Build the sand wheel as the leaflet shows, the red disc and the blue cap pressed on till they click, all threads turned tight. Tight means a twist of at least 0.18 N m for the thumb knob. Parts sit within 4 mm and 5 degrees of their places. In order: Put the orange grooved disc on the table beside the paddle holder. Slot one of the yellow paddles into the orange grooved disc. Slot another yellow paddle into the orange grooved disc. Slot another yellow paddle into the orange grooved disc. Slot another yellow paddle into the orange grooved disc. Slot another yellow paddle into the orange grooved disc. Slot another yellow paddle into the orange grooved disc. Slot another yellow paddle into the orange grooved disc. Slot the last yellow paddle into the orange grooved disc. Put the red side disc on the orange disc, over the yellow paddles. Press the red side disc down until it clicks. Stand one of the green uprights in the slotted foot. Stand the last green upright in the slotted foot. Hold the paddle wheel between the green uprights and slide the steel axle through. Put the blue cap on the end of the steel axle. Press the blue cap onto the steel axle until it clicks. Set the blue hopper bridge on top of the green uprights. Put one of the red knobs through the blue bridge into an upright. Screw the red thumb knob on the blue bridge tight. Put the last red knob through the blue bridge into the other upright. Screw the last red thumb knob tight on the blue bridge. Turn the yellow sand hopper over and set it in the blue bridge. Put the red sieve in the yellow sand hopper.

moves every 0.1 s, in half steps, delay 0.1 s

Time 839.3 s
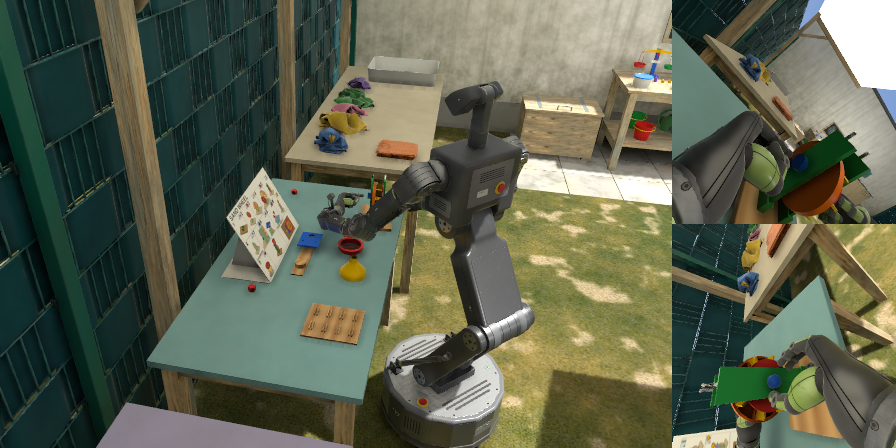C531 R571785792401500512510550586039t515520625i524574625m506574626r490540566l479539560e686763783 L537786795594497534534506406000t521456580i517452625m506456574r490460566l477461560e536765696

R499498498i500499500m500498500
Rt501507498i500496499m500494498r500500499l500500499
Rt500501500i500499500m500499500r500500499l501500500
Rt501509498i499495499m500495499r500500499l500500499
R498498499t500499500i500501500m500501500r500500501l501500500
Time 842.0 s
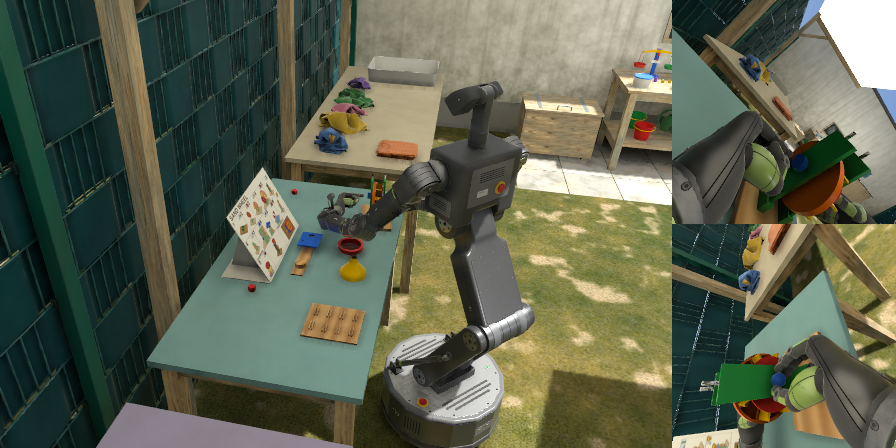C531 R567785793401500512510550586018t515527624i524560625m506561625r490540566l478539560e683764782 L537786795594497534534506406000t521456580i517452625m506456574r490460566l477461560e536765696

Rt501505499l501500497
Ri500498499m500497499r500500497l501500497
Ri500497500r500500497
Rt500504499l500501498
Rr500501498
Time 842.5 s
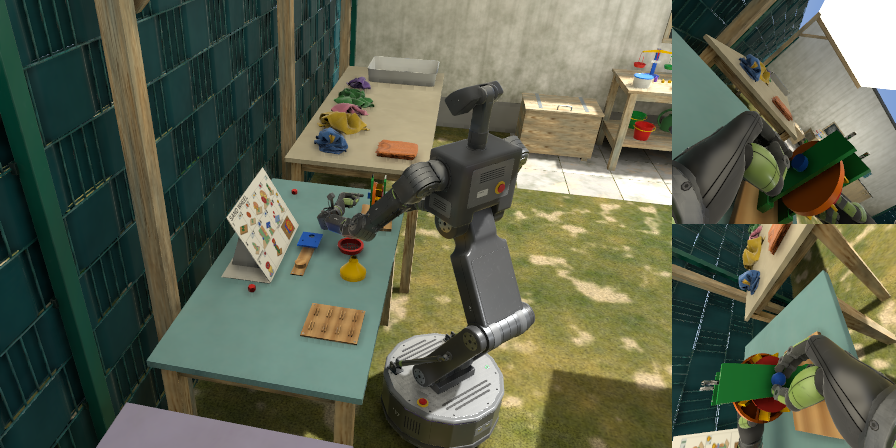C531 R567785793401500512510550586016t515529624i524560625m506559625r490540562l479539556e683764782 L537786795594497534534506406000t521456580i517452625m506456574r490460566l477461560e536765696

Rt500505499r500501498l500501498
hold
hold
R504498499r500501499
hold
R506498498
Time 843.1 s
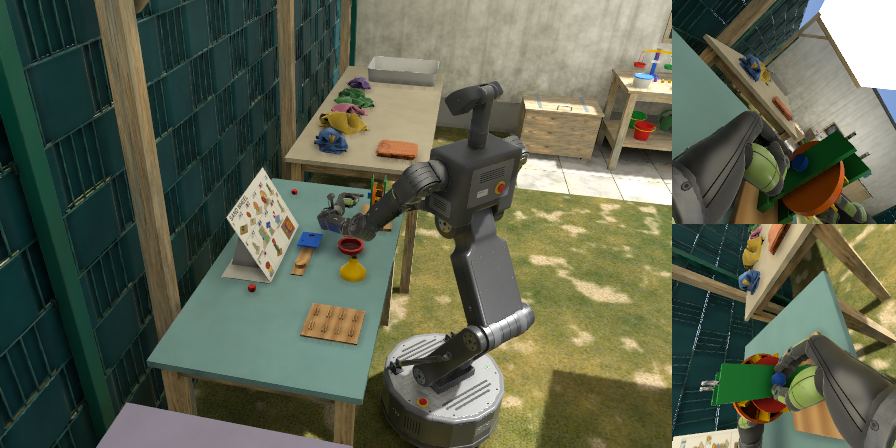C531 R567785793401500512510550586015t515529624i524560626m506559625r490541560l479540554e683764782 L537786795594497534534506406000t521456580i517452625m506456574r490460566l477461560e536765696

Rt500506499i499496499m500497499l500500499
R504498499r499500499
R503498497
R503498497
Rt500507499
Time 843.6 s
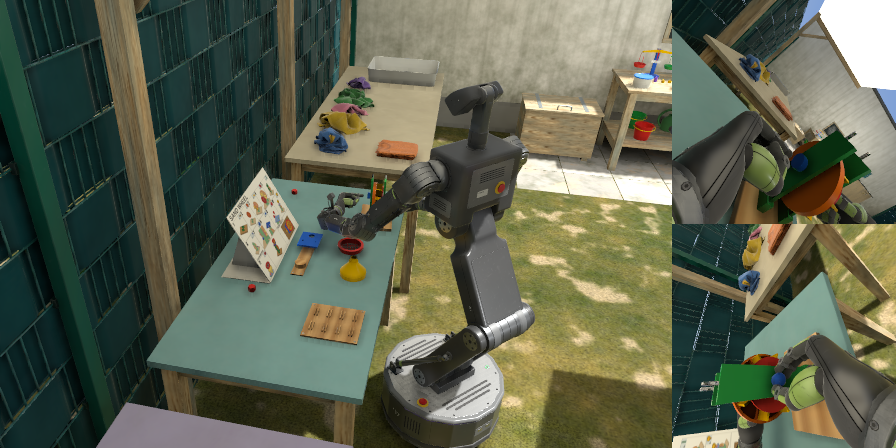C531 R568785793401500512510550586015t515529624i523560626m506559625r490542559l478540553e684764782 L537786795594497534534506406000t521456580i517452625m506456574r490460566l477461560e536765696

Rr500501499
Rl500501499
hold
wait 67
Rt500508498i500497499r500500499
hold
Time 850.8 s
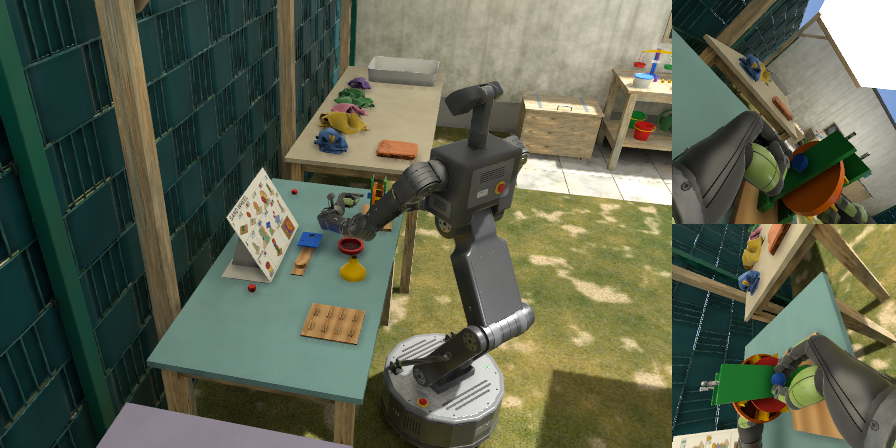C531 R568785792401500512510550586015t514529625i523560626m506559625r490542558l478541552e684764782 L537786795594497534534506406000t521456580i517452625m506456574r490460566l477461560e536765696

hold
hold
R504498499
hold
R504498499
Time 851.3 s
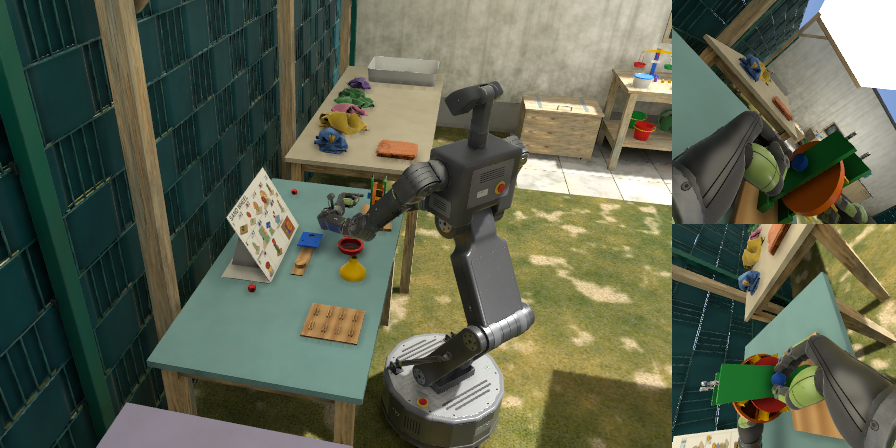C531 R568785792401500512510550586015t514530624i524560626m506559625r490542557l478541552e684764782 L537786795594497534534506406000t521456580i517452625m506456574r490460566l477461560e536765696

R504498499
R504498499
hold
hold
hold
hold
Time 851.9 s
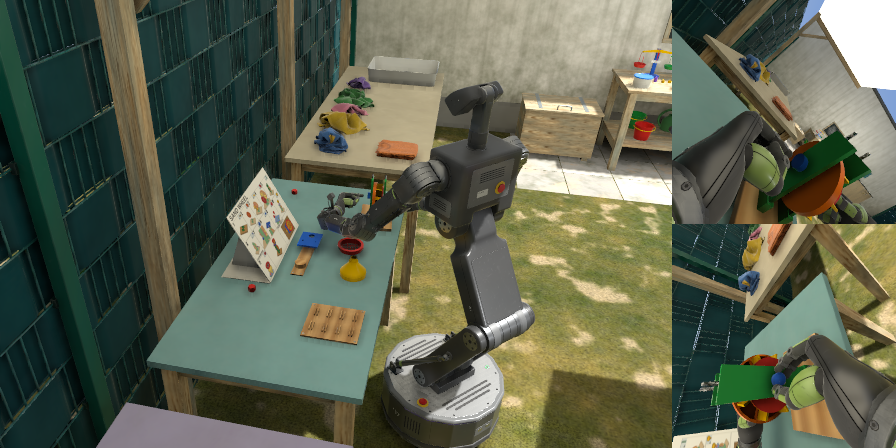C531 R569785793401500511510550586015t514530624i524560626m506559625r490542557l478541552e684764782 L537786795594497534534506406000t521456580i517452625m506456574r490460566l477461560e536765696

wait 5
Rt502508498
hold
hold
hold
hold
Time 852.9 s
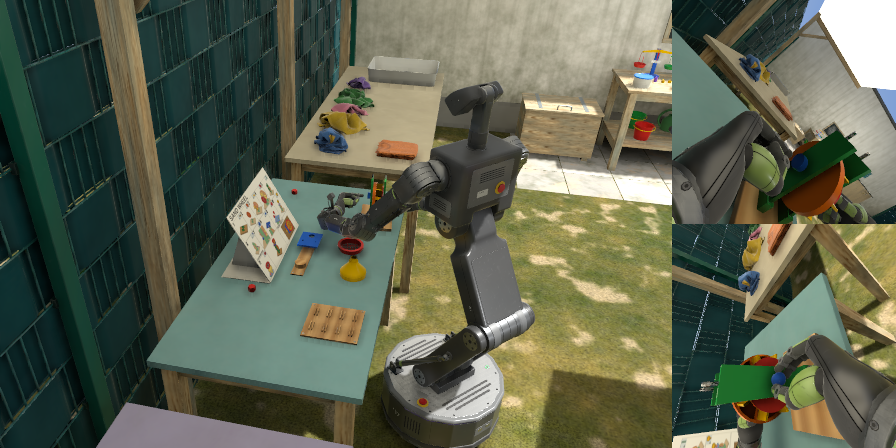C531 R569785793401500512510550586015t515530624i524560626m506559625r490542557l478541552e684764782 L537786795594497534534506406000t521456580i517452625m506456574r490460566l477461560e536765696

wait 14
Rt500507498
hold
hold
hold
hold
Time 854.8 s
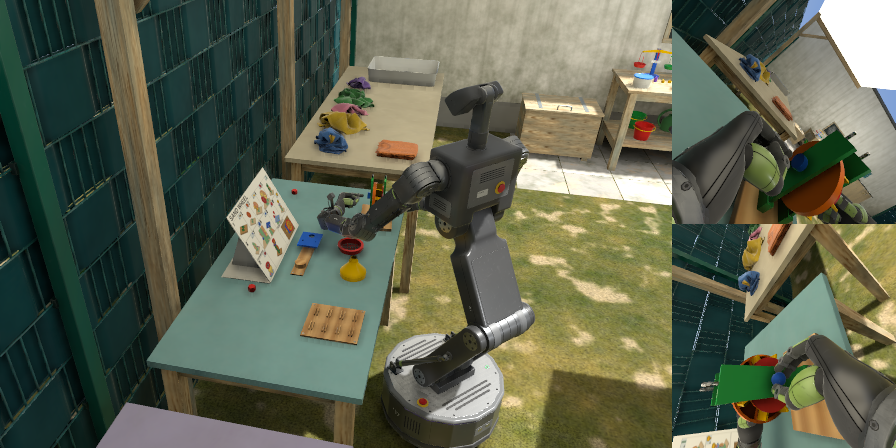C531 R569785793401500512510550586015t515530624i524560626m506559625r490542557l478541552e684764782 L537786795594497534534506406000t521456580i517452625m506456574r490460566l477461560e536765696

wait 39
R506498498 L508498498
R510498497 L512496497
R514498496 L514496496
R518498497 L512498497
R520498497 L509498495
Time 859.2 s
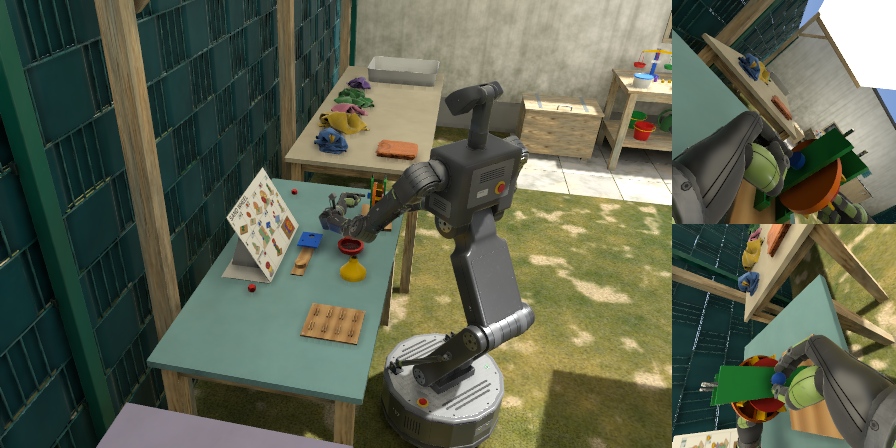C531 R571785792401500512510550586015t515530624i524560626m506559625r490542557l478541552e686763782 L539786795594497534534506406000t521456580i517452625m506456574r490460566l477461560e536766694

R518498497
R508498498e503494505
R498498499 L500498500
L500498500502500499500
hold
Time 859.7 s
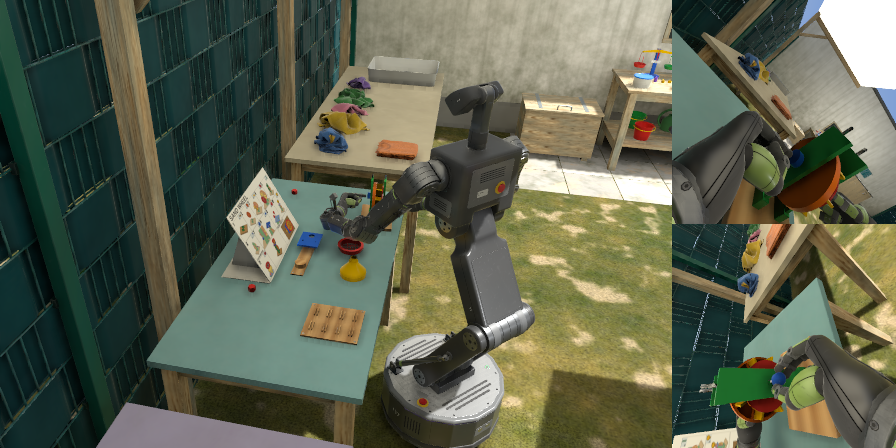C531 R573785792401500512510550586015t515530624i524560626m506559625r490542557l478541552e688762783 L540786795594497534534506406000t521456580i517452625m506456574r490460566l477461560e536766694

hold
R498498499501502502500 L504496499
R494498500501504504500 L506498498
R492500500501506504500 L508498498
R494500500501506504500 L508498498
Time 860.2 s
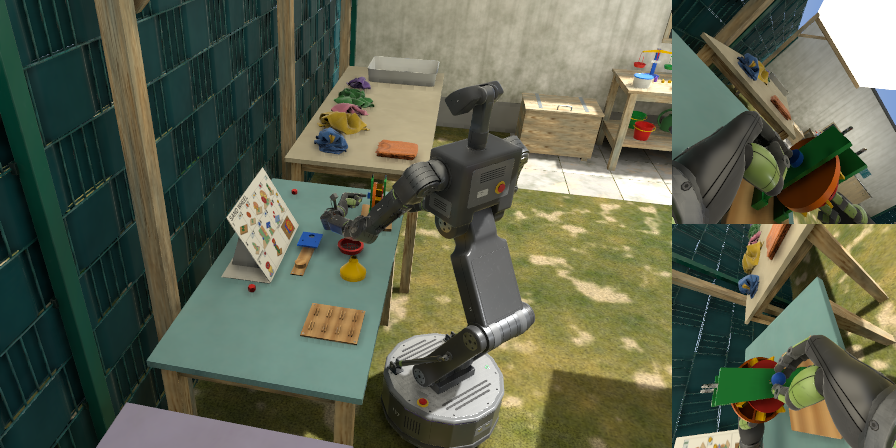C531 R572785792401498513511550586015t515530624i524560626m506559625r490542557l478541552e687763782 L540786795594496534534506406000t521456580i517452625m506456574r490460566l477461560e537766694

L508498498
hold
R501498498 L503496497
L503498497
hold
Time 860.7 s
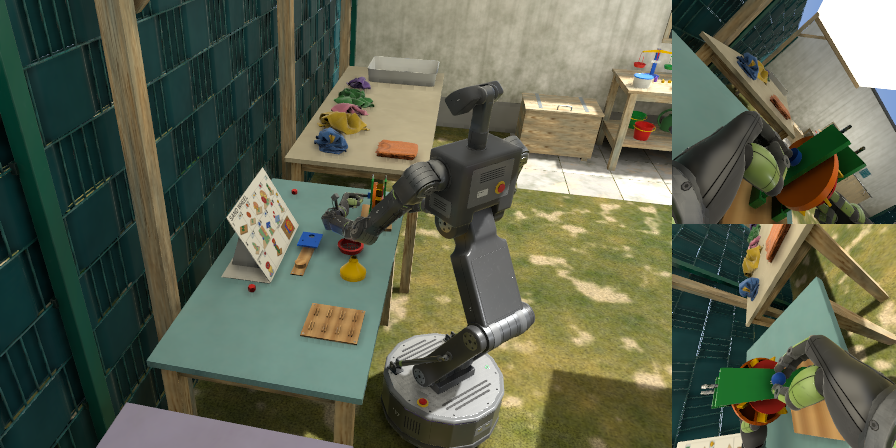C531 R571785792401497516512549586015t515530624i524560626m506559625r490542557l478541552e685765781 L541786795594496534534506406000t521456580i517452625m506456574r490460566l477461560e537767693

L502498499
hold
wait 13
Rt500507498i499495498
hold
hold
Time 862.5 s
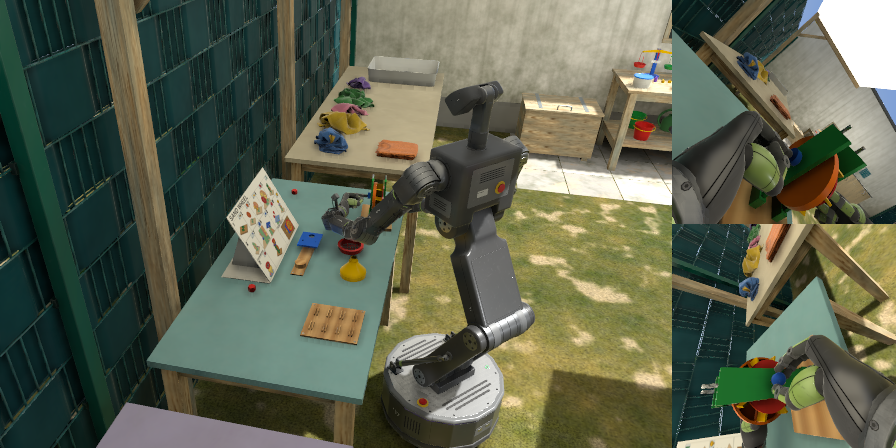C531 R571785792401497515512549586015t514530624i524560625m506559625r490542557l478541552e685765781 L541786795594496534534506406000t521456580i517452625m506456574r490460566l477461560e537767693

hold
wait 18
Rt502507498i499497499
hold
hold
hold
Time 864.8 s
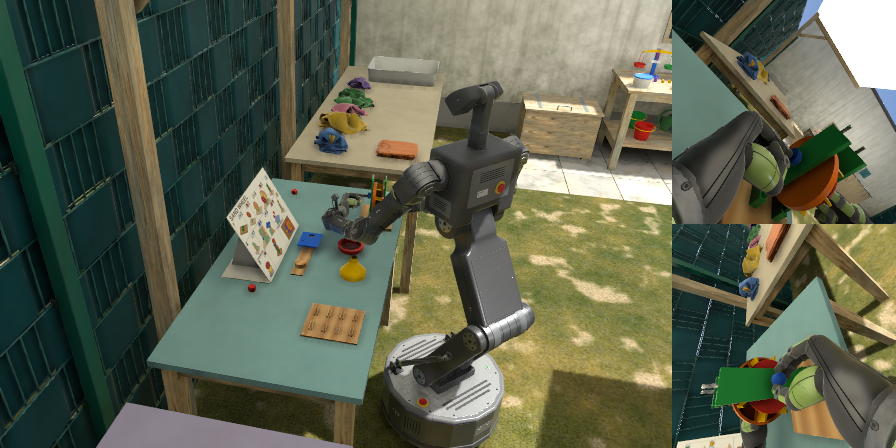C531 R571785792401497515512550586015t515530624i524560625m506559625r490542557l478541552e685765781 L541786795594496534534506406000t521456580i517452625m506456574r490460566l477461560e537767693

R498498501500498500500 L499498498
R496498501500496500500 L498498499
L499498498
L506496498
R500498500
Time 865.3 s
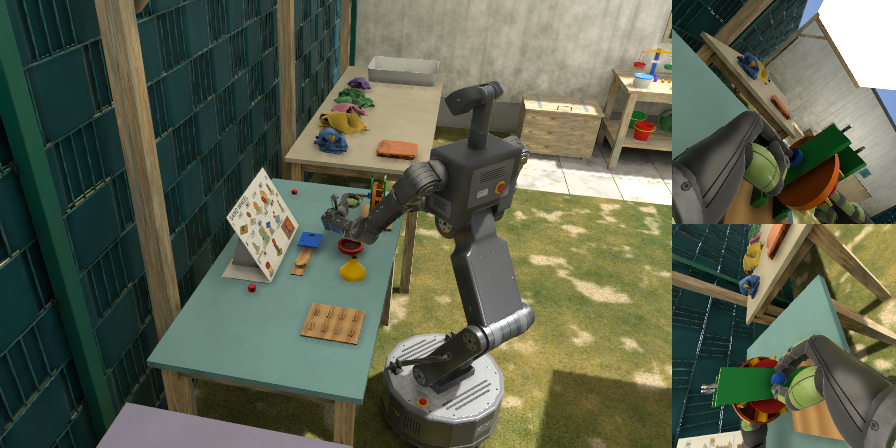C531 R570785793401497514510550586015t515530624i524560625m506559625r490542557l478541552e685764781 L541786795594496534534506406000t521456580i517452625m506456574r490460566l477461560e537767693

L503498497
R498498499
R496498499
R494498500
R494498500
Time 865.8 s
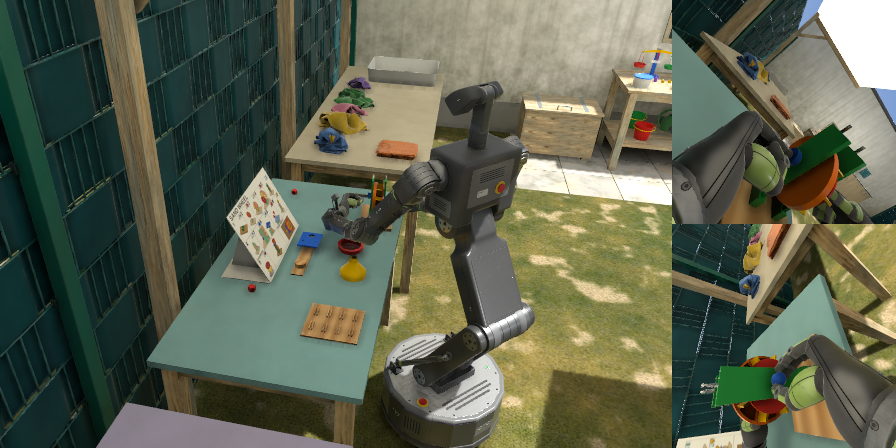C531 R569785793401497514510550586015t515530624i524560625m506559625r490542557l478541552e684764781 L541786795594496534534506406000t521456580i517452625m506456574r490460566l477461560e537767693

R496498499
R496496499
Rt500507499i500496499
R498498501
hold
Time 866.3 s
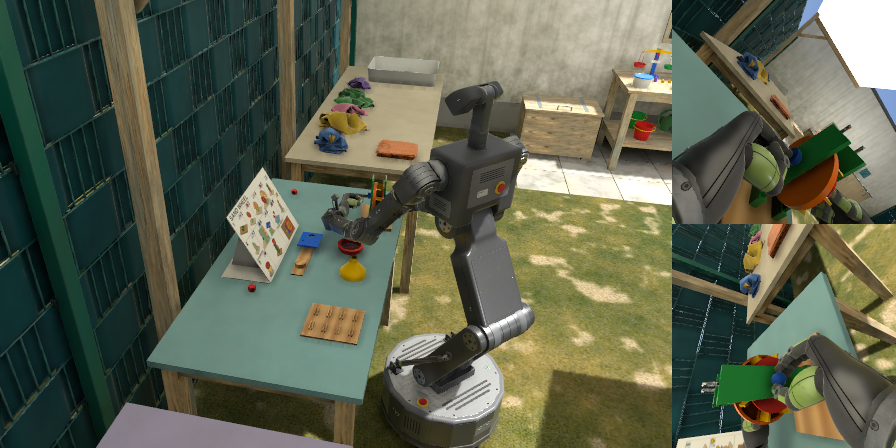C531 R568785793401497514510550586015t515530624i524560625m506559625r490542557l478541552e683765781 L541786794594496534534506406000t521456580i517452625m506456574r490460566l477461560e537767693

hold
hold
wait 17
Li500499500
hold
Li500499500
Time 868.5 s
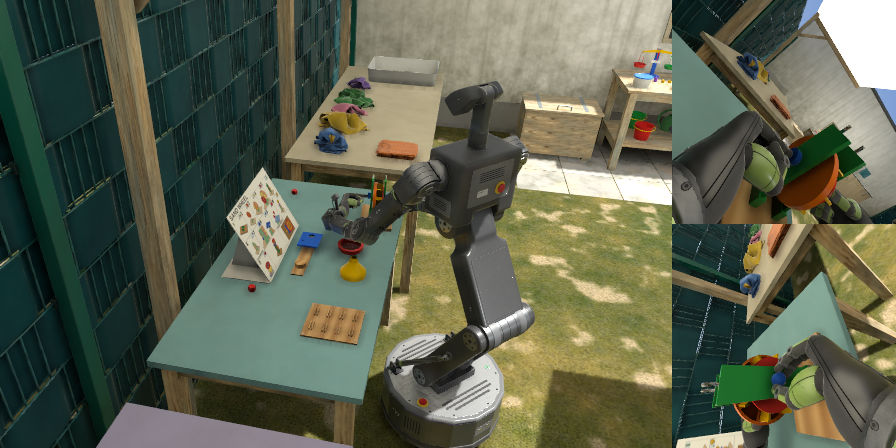C531 R568785793401497514510550586015t515530624i524560625m506559625r490542557l478541552e683765781 L541786794594496534534506406000t521456580i517453624m506456574r490460566l477461560e537767693

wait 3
Li499497501
hold
Li499496501
hold
Li499496501
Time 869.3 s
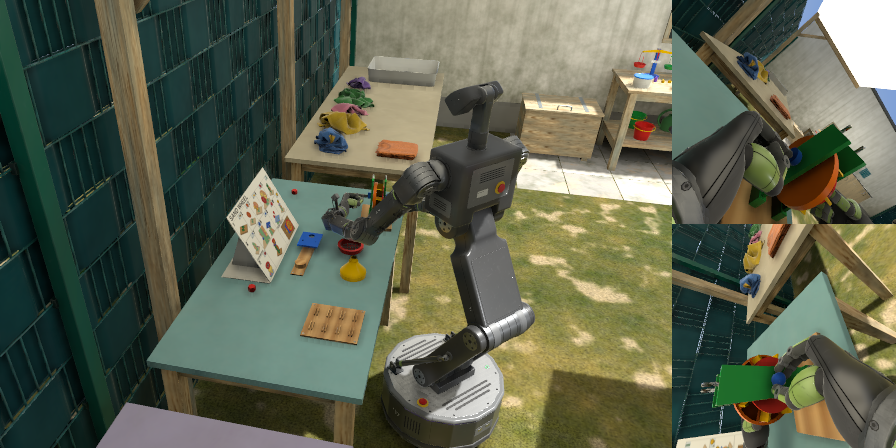C531 R568785793401497514510550586015t515530624i524560625m506559625r490542557l478541552e683765781 L541786794594496534534506406000t521456580i517453624m506456574r490460566l477461560e537767693

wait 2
Li500498501
hold
Li500499500
Li500501500
hold
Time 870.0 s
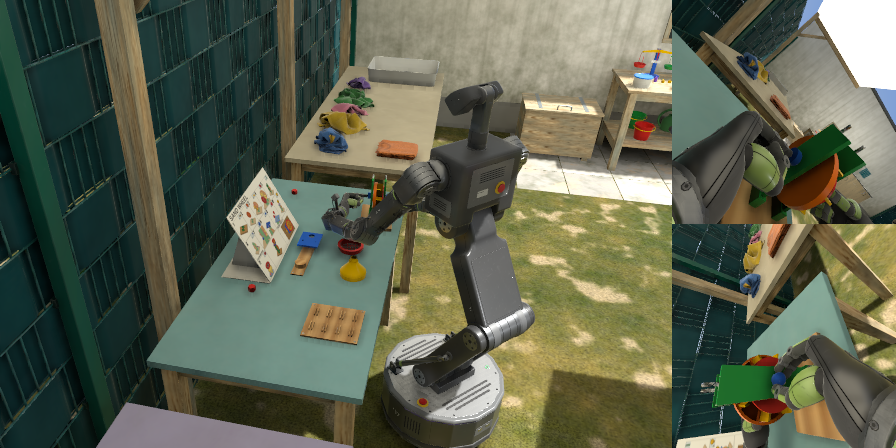C531 R568785793401497514510550586015t515530624i524560625m506559625r490542557l478541552e683765781 L541786794594496534534506406000t521456580i517451625m506456574r490460566l477461560e537767693

hold
hold
Li500501500
hold
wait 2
Rt500506498i499497499 Li500499500
